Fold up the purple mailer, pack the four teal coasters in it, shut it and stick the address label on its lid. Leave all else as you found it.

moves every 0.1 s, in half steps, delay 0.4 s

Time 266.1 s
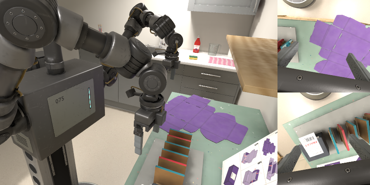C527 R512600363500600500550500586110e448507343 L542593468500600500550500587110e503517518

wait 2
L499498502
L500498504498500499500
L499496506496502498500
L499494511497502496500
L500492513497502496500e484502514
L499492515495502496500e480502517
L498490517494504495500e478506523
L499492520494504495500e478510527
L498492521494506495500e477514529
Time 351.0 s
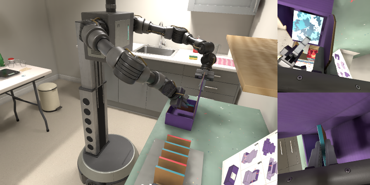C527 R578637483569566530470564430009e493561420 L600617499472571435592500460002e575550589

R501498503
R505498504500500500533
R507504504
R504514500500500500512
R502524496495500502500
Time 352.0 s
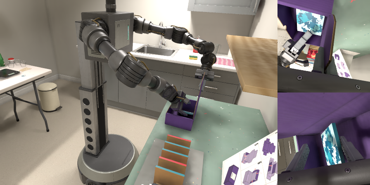C527 R580642483569567529469563429070e495563422 L600617499472571435592500460002e575550589

R491510482467500513500
R488504479469502514490
R478480482474502512500
R468452484482500509479
R462428477488500505500
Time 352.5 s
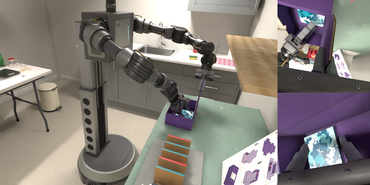C527 R580650481561578513464541416070e504561430 L600617499472571435592500460002e575550588

R460414463494500504487e479428461
R458412448496500503500e465424458
R458422439496500503500
R457446423494500504500
R459468406494500504500
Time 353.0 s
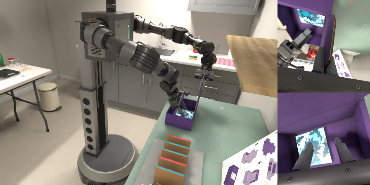C527 R573642476554584496462520410049e508551431 L600617499472571435592500460002e575550588

R459480397494498504500
R460482396494498504497e418480449
R460482396494498504500e417482455
R460482396494498504500e413488459
R459484397494500504500e418488467
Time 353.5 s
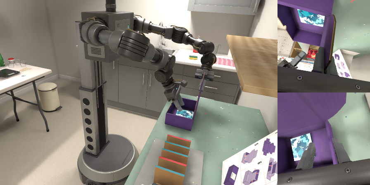C527 R563625457553585491461515409040e494536417 L600617499472571435592500460002e575550588

R460482396493500501500
R460484396493498501500
R460484396494498504500
R464484397494498504497
R468490402492500503497
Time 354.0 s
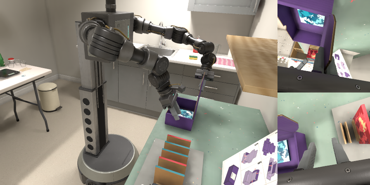C527 R552620429550586487463508408037e471532405 L600617499472571435592500460002e575550589

R487516422
R505540445497500501500e511514501
R510532471
R504512491
hold
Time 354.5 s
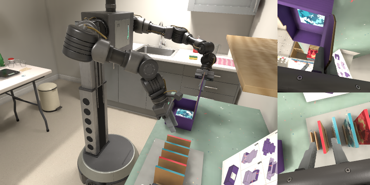C527 R542616400548586483464502407034e452532400 L600617499472571435592500460002e575550588

hold
hold
hold
R515526496
R524550492500500500492
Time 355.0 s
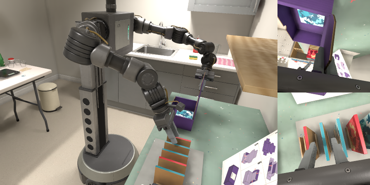C527 R543622393548586482464500407034e454534400 L600617499472571435592501460002e575550589

R521554493
R516544495500500500466
R505524498
R500506500
hold
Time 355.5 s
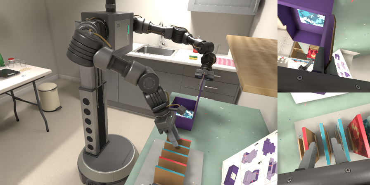C527 R545627392548586482464500407034e458537401 L600617499472571435592500460002e575550589

hold
R499502502500500500500
R496498503
R486476506
R475450510
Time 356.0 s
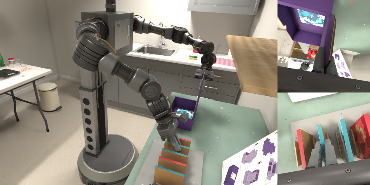C527 R548633391548586482464500407009e461540402 L600617499472571435592500460002e575550589

R470432512
R463424515e454460493
R460414518
R458406522
R477414538503500499500
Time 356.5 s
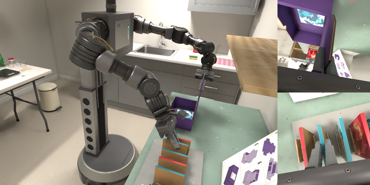C527 R544626392548586482464500407009e454536400 L600617499472571435592501460002e575550589

R500426560508502497500
R524442579511502496500
R538454590513502495500
R542472596513502495500e549472509
R542490596513502495500
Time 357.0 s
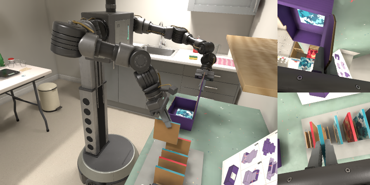C527 R536606398549586482464501407009e444528400 L600617499472571435592500460002e575550589

R538514595514502494500
R538532595514502494500
R542542592517502493500
R545546594523502489500e558534513
R548544593529500485500e542540510
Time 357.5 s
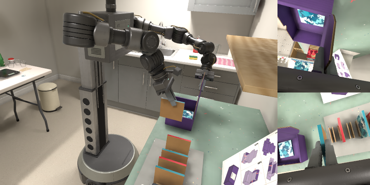C527 R544596422552585491462513408009e455522402 L600617499472571435592500460002e575550589

R552540594535500484500
R554536594540500482500
R551530587540500482500
R532518553526500488500
R512504517
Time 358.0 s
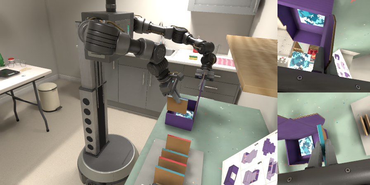C527 R558609450560580509463537415009e473532406 L600617499472571435592501461002e575550589

hold
hold
hold
hold
R516524521504500497500
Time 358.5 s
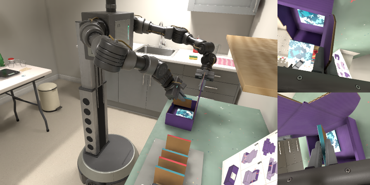C527 R567614465567570526468559426009e476542407 L600617499472571435592501460002e575550589

R530546544506500496500
R536556553506498496500
R537554552506498496500e549542533
R531554546505500498500e542542532
R525552539505500498500e534542530
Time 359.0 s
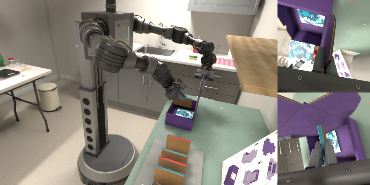C527 R568616466567569526468559426009e478544408 L600617499472571435592500460002e575550589

R518548527e523540525
R510542516501500498510
R504524506
hold
hold
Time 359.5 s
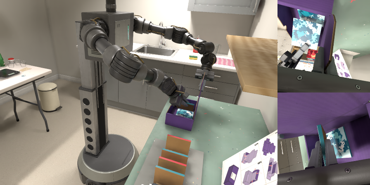C527 R577632480569566531470564430009e490558418 L600617499472571435592500460002e575550589

R499500502500500500525
R502498505
R504498506500500500533
R505504504
R503514499498500499512
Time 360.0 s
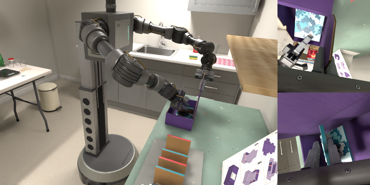C527 R578637481569566531470564430026e491561419 L600617499472571435592500460002e575550589

R503524495495500502500
R501532494488500505500
R500540496480500508500
R499542493474500512500
R497536492471500515500
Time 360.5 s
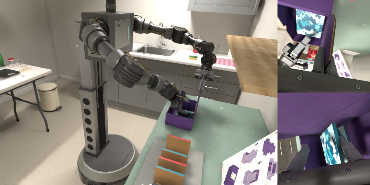C527 R579638481569566530470564429070e492562420 L600617499472571435592500460002e575550589

R493526488469500514500
R490516484467500513500
R487504480469502514490e540472531
R479476483474502512500
R469446485483500507477
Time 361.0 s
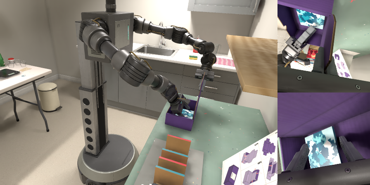C527 R579648479563576517466547419070e499563426 L600617499472571435592500460002e575550589

R461418479488500505500
R457402465494500504492
R457410448494500504500
R457430428494500504500e450436451
R457456410494500504500e433456445
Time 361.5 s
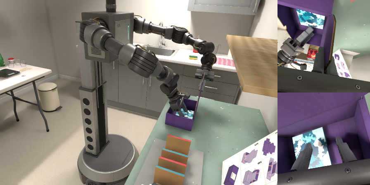C527 R573643474555584497462521410047e506551428 L600617499472571435592501461002e575550589

R456474394494498504500e416474439
R454484386e406484438
R454484384495500502497
R456482385494500504500
R456482389494498504500
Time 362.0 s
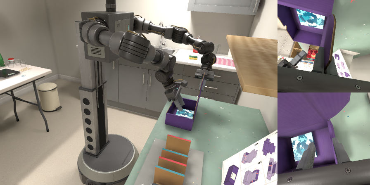C527 R563625459553584492462515409040e495538418 L600617499472571435592500460002e575550588

R455484387494498504500e412490470
R457484388493498501500e418488477
R457484388493500501500
R456484389494500504500
R457482388494498504500
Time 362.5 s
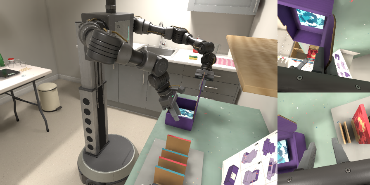C527 R552621427551585488463509408037e469535404 L600617499472571435592500460002e575551589

R462492392495498502500
R482518413495500502500
R501540438
R510534467
R505512489498500499500
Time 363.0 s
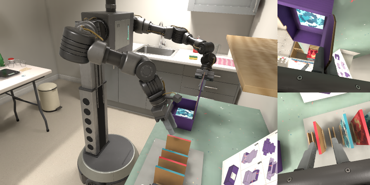C527 R540616397549586484464503407037e449534400 L600617499472571435592500460002e575550589

hold
hold
hold
hold
R502502501
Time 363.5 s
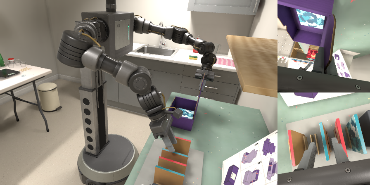C527 R539622382548586482465500407037e448537399 L600617499472571435592501460002e575550588

R503500504
hold
R499498502
hold
hold
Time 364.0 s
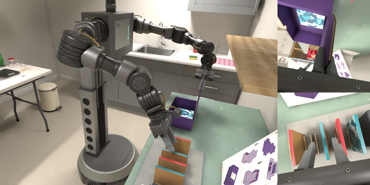C527 R539622382548586482464500407037e449537400 L600617499472571435592501460002e575550589

R513526495e524506501
R524550492500500500489e546516507
R524554492
R516542495500500500464
R505522498
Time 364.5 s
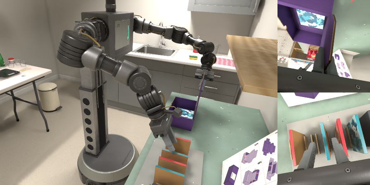C527 R539622382548586482464500407037e451537400 L600617499472571435592500460002e575550589

R500506500
hold
R499502502
hold
R496498503
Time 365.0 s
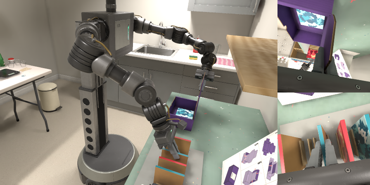C527 R544633380548586482464500407009e457541401 L600617499472571435592501460002e575550588

R485474508
R471446513
R466422515
R460414518
R456404521
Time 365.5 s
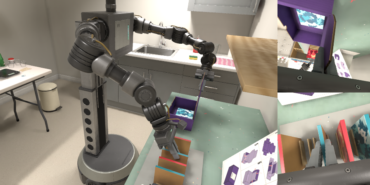C527 R544633380548586482464500407009e457541401 L600617499472571435592500461002e575550589

R460402527
R485418553505500498500
R516436581508502497500e510470503
R536450598511502496500e534468503
R545460604513502495500e547472505
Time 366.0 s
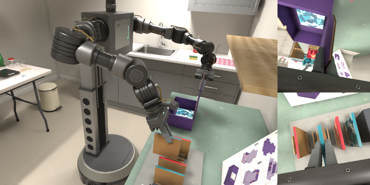C527 R533611385548586482464500407009e439532399 L600617499472571435592500460002e575550589

R545476607513502495500
R544492606512502495500
R542514605512500495500
R544530606513500495500
R545538604516502495500e571510515
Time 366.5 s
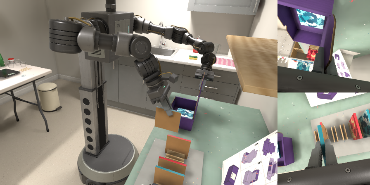C527 R538597406551585488463509408009e444526400 L600617499472571435592501461002e575550589

R547540603520502492500e568522516
R553540606529500487500e554536513
R556538608537500485500
R558536604541500480500
R558530595543500481500
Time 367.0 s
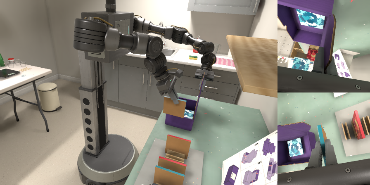C527 R550602434555584497462522410009e463526403 L600617499472571435592500460002e575550589

R534516557529500487500
hold
R500496500
hold
hold
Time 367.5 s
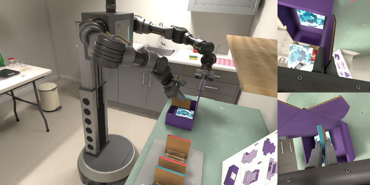C527 R565612462565572523467554423009e476541407 L600617499472571435592500460002e575550589

hold
hold
R498498499
hold
hold
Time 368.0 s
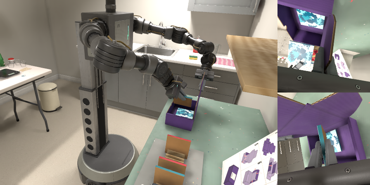C527 R567613465567570526468559426009e476543407 L600617499472571435592500460002e575550589

hold
hold
R518528527504500497500
R539558553507500495500e550546529
R545572562509500495500
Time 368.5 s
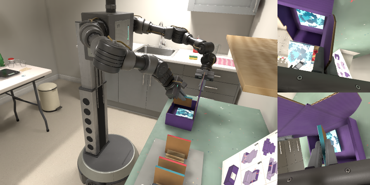C527 R567613465567570526468559426009e476543407 L600617499472571435592500460002e575550589

R542570559508500497500
R529566541
R514556525501500498510
R505532512
R500510504
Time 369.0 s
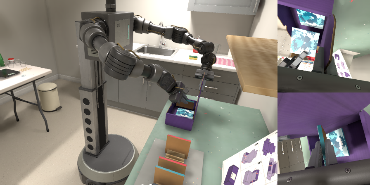C527 R576627476569566530470564429009e487555414 L600617499472571435592501461002e575550589

hold
R497500501500500500525
R501500503
R504500506500500500533
R505504504
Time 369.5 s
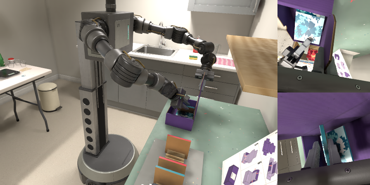C527 R578634480569566530470564429019e490561418 L600617499472571435592500460002e575550589

R503512499500500500512
R502522496496500503500
R501532494488500505500
R501540494480500508500
R498542495474500512500
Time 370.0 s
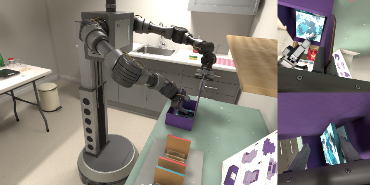C527 R579635480569566530470564429070e490561418 L600617499472571435592500460002e575550589

R495536491470500512500e543486530
R493528488469500514500e543482530
R491518482469500514500e542480532
R487504480469500514490e539476530
R479478483474500512500
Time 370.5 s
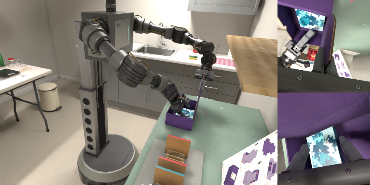C527 R579645479564574519466550420070e496563423 L600617499472571435592500460002e575550589

R467454486482500509476
R461424481488500505500
R460408469492500503488
R460416449495500502500
R458436431496500505500
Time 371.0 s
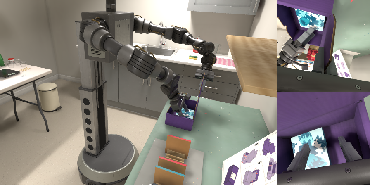C527 R574644474555584498462522410052e505554429 L600617499472571435592501460002e575550588

R456460412496500505500e434460443
R457478397495500502500e420474441
R455486391495500502500e409488444
R455488389496498503500e405488449
R456488389496498503500
